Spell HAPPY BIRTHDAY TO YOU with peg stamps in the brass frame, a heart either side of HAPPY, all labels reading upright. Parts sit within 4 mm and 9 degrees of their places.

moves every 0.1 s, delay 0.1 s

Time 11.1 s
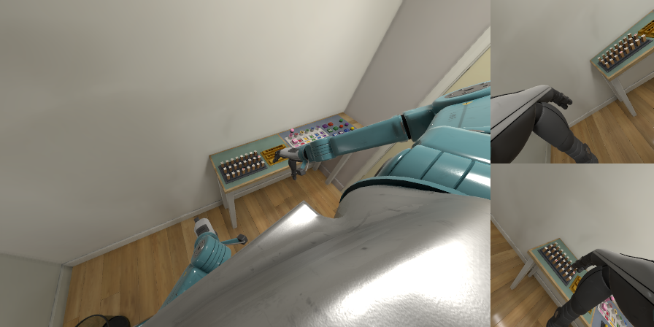C551 R540639358500600500441500581096t515488623i521606624m504606625e603542316 L467652291500600500559500419096t515512623i521394624m504394625e443611208 E464551

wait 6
Le494500504
Le483497511
Le476494516
Le475492519
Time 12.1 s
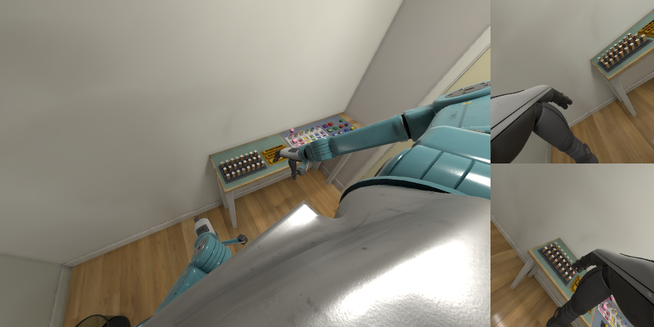C551 R540639358500600500441500581096t515488623i521606624m504606625e603542316 L466652291500600500559500419096t515512623i521394624m504394625e440611210 E464551

Le476491519
hold
Le493497506
hold
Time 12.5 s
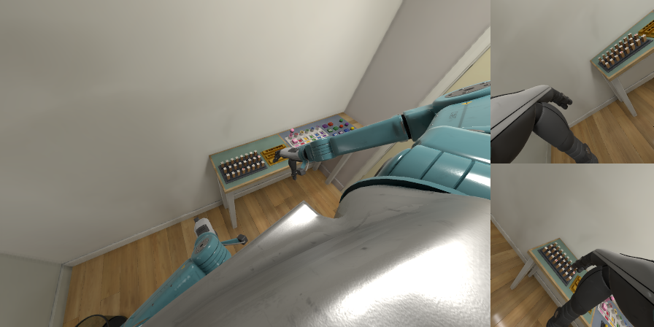C551 R540639358500600500441500581096t515488623i521606624m504606625e603542316 L466652291500600500559500419096t515512623i521394624m504394625e431608216 E464551

hold
hold
hold
B501498500
B503493499
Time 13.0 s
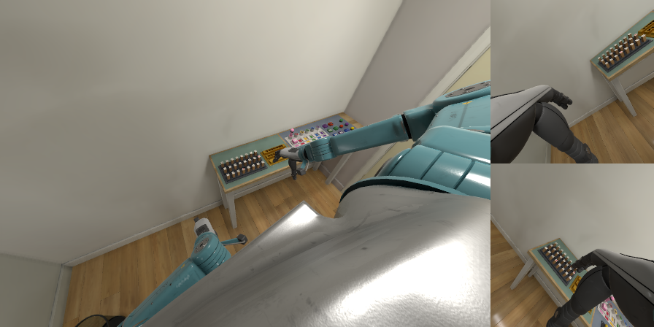C551 R540639358500600500441500581096t515488623i521606624m504606625e603542316 L466652291500600500559500419096t515512623i521394624m504394625e430607217 E464551

B506486497
B509479496
B512473495
B515468494
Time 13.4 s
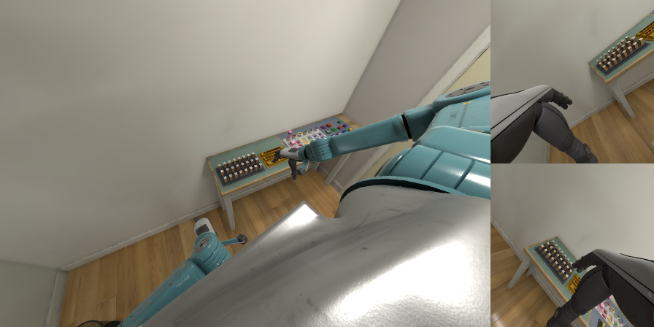C551 R540639358500600500441500581096t515488623i521606624m504606625e603542315 L467652291500600500559500419096t515512623i521394624m504394625e430607216 E464551

B517463493
B519458492
B521453491
B523449490
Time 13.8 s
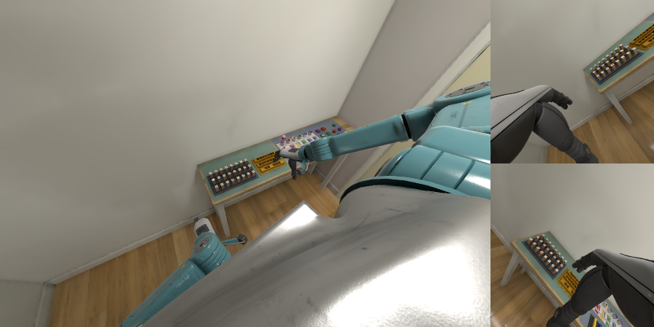C551 R540639358500600500441500581096t515488623i521606624m504606625e602542314 L467652291500600500559500419096t515512623i521394624m504394625e429607215 E464551

B524445490
B525442489
B527439488
B528437488
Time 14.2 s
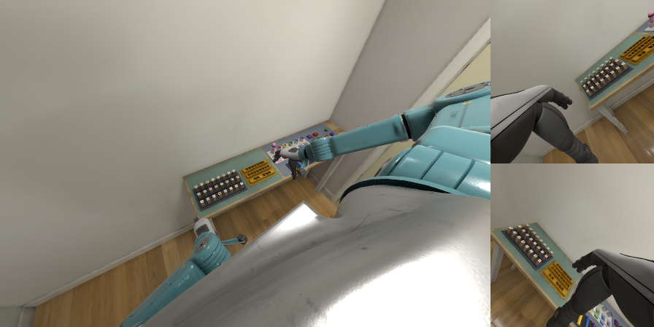C551 R540639358500600500441500581096t515488623i521606624m504606625e601542313 L467652291500600500559500419096t515512623i521394624m504394625e429607214 E464551

B529435488
B529434488
B529434487
B528435487
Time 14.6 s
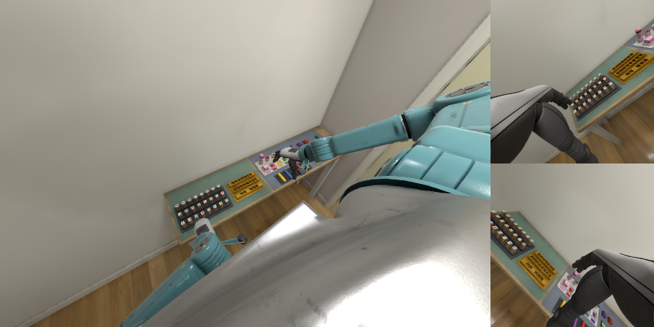C551 R540639358500600500441500581096t515488623i521606624m504606625e601542312 L467652290500600500559500419096t515512623i521394624m504394625e428607213 E464551

B528436488
B528437489
B527439489
B526442489
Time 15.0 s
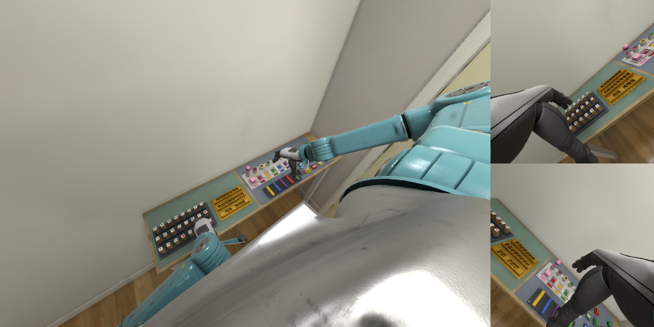C551 R540639358500600500441500581096t515488623i521606624m504606625e601542313 L466652291500600500559500419096t515512623i521394624m504394625e428607213 E464551

B525445489
B523449490
B521453491
B519457492
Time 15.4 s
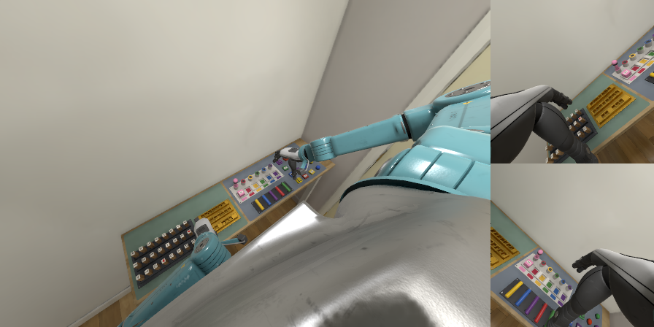C551 R540639358500600500441500581096t515488623i521606624m504606625e601542313 L466652290500600500559500419096t515512623i521394624m504394625e429607214 E464551

B516462493
B514468494
B512474495
B509480496
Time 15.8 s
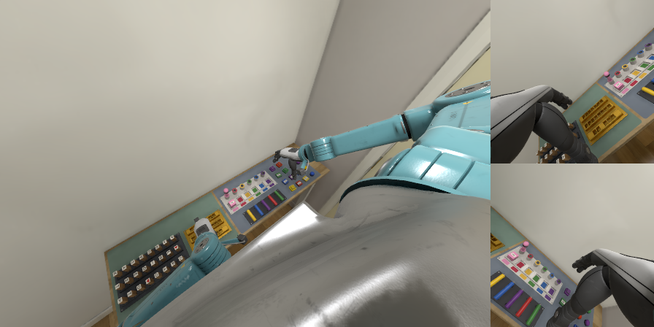C551 R540639358500600500441500581096t515488623i521606624m504606625e602542314 L466652290500600500559500419096t515512623i521394624m504394625e429607215 E464551

B506486497
B504492498
hold
hold
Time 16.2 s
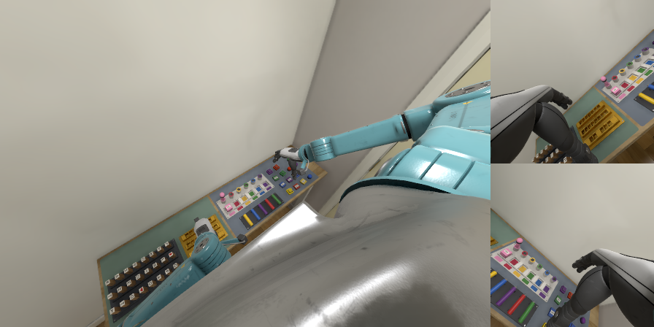C551 R540639358500600500441500581096t515488623i521606624m504606625e603542315 L466652290500600500559500419096t515512623i521394624m504394625e430607216 E464551

hold
hold
hold
E501500
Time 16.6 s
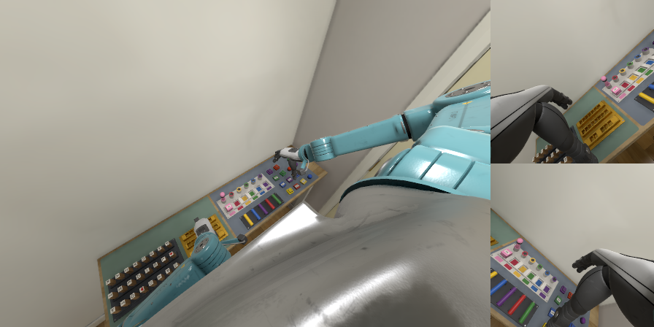C551 R540639358500600500441500581096t515488623i521606624m504606625e603542316 L467652291500600500559500419096t515512623i521394624m504394625e430607217 E464551

E514501
E541502
E574504
E600506
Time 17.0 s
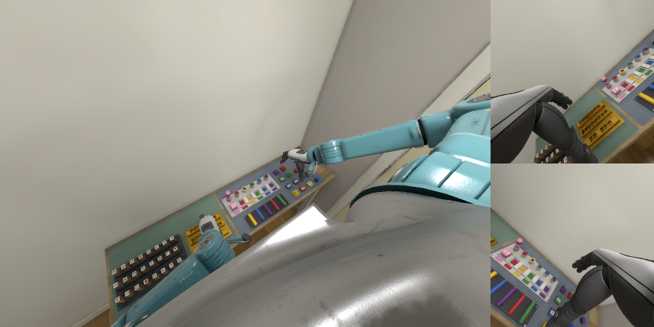C551 R552639353500600500449500586096t515488623i521606624m504606625e611542305 L472652293500600500551500414096t515512623i521394624m504394625e429607224 E470551

E609506
E598506
E570504
hold
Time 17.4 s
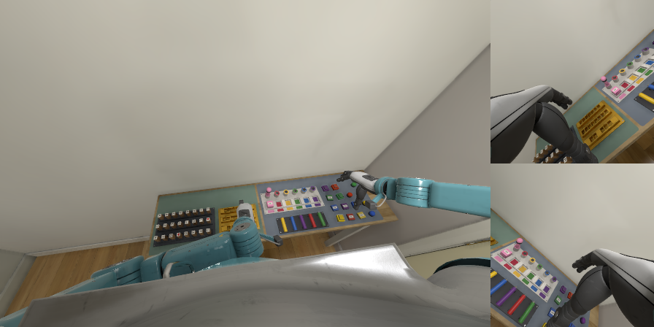C553 R599639319500600500491500600096t515488623i521606624m504606625e632541250 L502651299500600500509500400096t515512623i521394624m504394625e433607254 E495552

hold
hold
hold
hold
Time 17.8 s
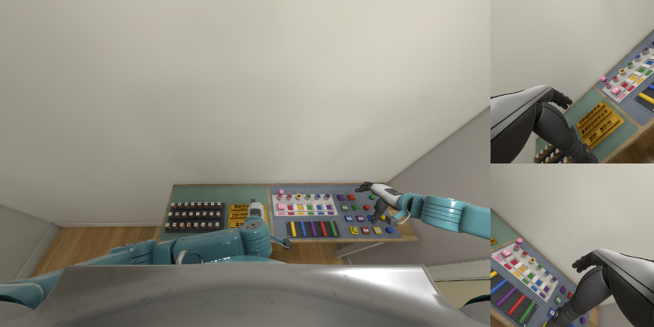C553 R607638309500600500500500600096t515488623i521606624m504606625e633541238 L508651298500600500500500400096t515512623i521394624m504394625e435607260 E500553

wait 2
R500499500
Re500498502 L500499500e500505501
R500500500e500497503 L500500500e500509502
Re500498503 Le501510502
R500500500
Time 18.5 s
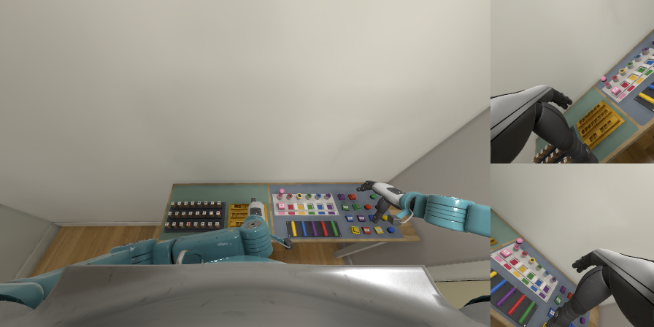C553 R607636309500600500500500600096t515488623i521606624m504606625e634538239 L508649298500600500500500400096t515512623i521394624m504394625e435606260 E500553

hold
hold
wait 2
Lm500502500
Li498500500m500519499
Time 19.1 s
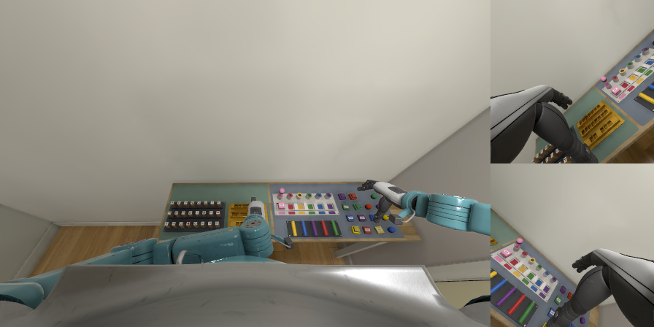C553 R607635309500600500500500600096t515488623i521606624m504606625e634537239 L508648298500600500500500400096t515512623i521394624m504394625e436606260 E500553

Li496500500m500544485
Li495500500m501556462
Li496500500m502543456
Lm502520467
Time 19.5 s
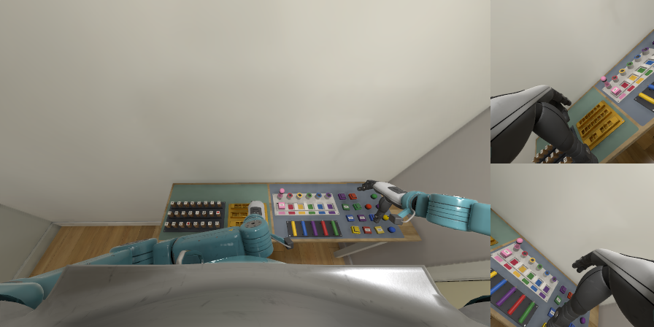C553 R607635309500600500500500600096t515488623i521606624m504606625e634537239 L508648298500600500500500400077t515512623i517395624m505446601e436606260 E500553

hold
Lm500502493
Li500503501m500500495
R497502501500499500500 L497501502t500494501i500511501
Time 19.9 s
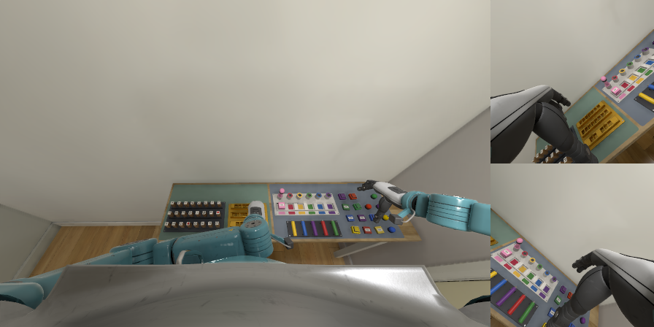C553 R607635309500600500500500600096t515488623i521606624m504606625e634537239 L508648298500600500500500400072t515512623i516395624m506457577e436606260 E500553

R493506503500498500500 L492503504t500489501i500516501
R485512507500496500500 L483506509t500488501i500514500
R477519510500494500500 L473510514t500487500i500512500
R469524514500493500500 L463514519t500487500i500513500
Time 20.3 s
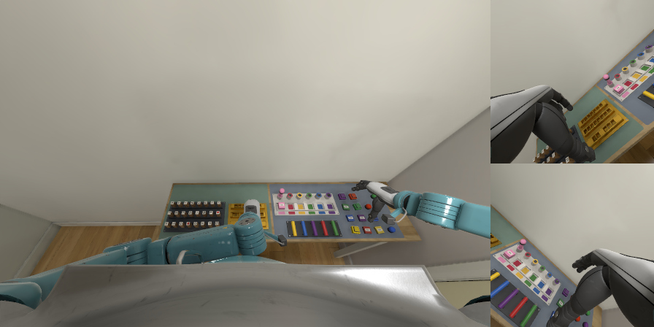C553 R602639311500600500496500600096t515488623i521606624m504606625e633543238 L503649301500600500500500400052t515501624i516411625m506456574e432606260 E500553

R464529516500493500500 L455517523t500487500i500513500e460492503
R461530517500493500500 L451518525t500487500i500512500e459489504
R461531517500493500500 L451518526t500489500i500512500e461487502
R462530517501493499500 L451518526t500490500i500510500e465486500
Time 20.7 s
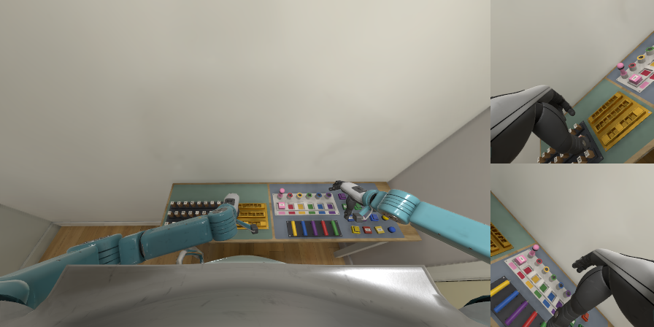C553 R587650318499600499485500599096t515488623i521606624m504606625e627566239 L484656310500600500500500400030t515486624i516426625m506456574e417603261 E500553

R462530517501493499500 L451518526t500491500i500504500e468486499
R464529516500493500500 L450518525500499500500t500491500i499503500e471486500
R467526515500494500500 L451518525t500497499i500505499e475486500
R474520512500495500500 L451518526t501486496i502518495m500500497e479486501
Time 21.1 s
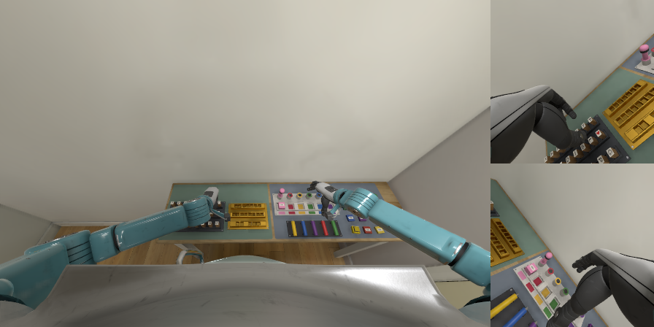C553 R572663325500600500475500597096t515488623i521606624m504606625e616583245 L464664321500600500501500400016t515475624i515433625m506456574e403597261 E500553

R483514508501496500500 L451519526t500497500i500501500m500500501e483487502
R492508504501497500500 L451519525t501491498i501506498m500500499e486488503
R497503501 L452518525t501483495i502513495m500500498e489489505
L455516523t499502501i499497501m500500501
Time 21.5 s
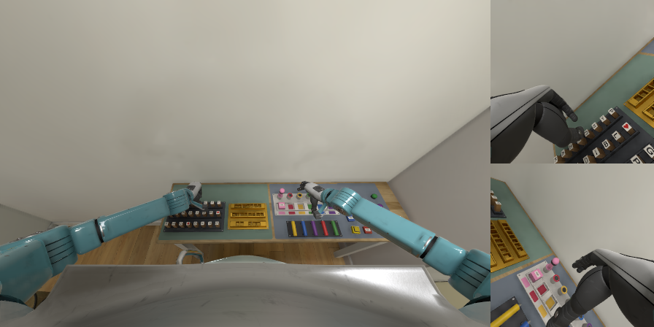C553 R566668328500600500470500595096t515488623i521606624m504606625e610589250 L443672331500600500501500400003t516467623i516442623m506456574e395592262 E500553

L460514520t499508503i498490503
L469511516m500500502
L480507511
L490504506
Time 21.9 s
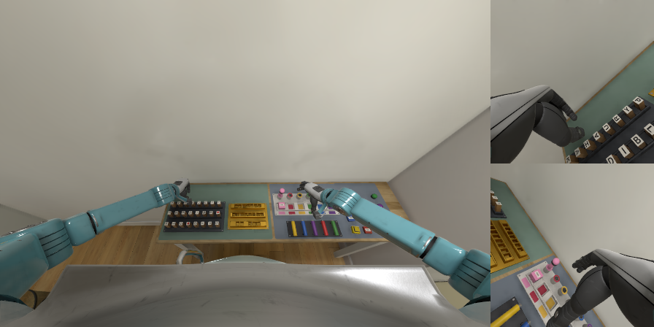C553 R565668328500600500470500595096t515488623i521606624m504606625e610589250 L428677339500600500501500400009t515471624i515437625m506456574e394589264 E500553

hold
Li500499500
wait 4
R500499500
Re502503499 Le497502500
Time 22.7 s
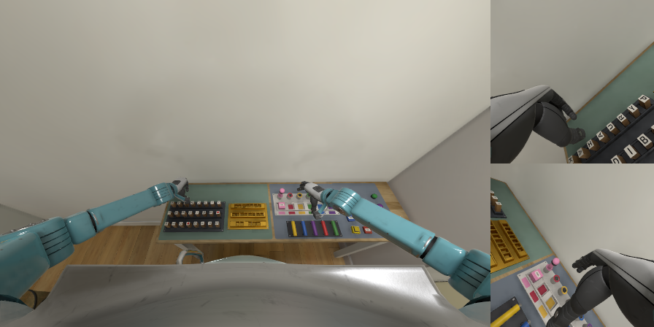C553 R565668328500600500470500595096t515488623i521606624m504606625e610589250 L426678340500600500501500400012t515472625i515435625m506456574e394588265 E500553

Re503505499 Le494504500
Re504506499 L500499500e493505499
Re505506500 Le493505499
Re505507500 Le493506500
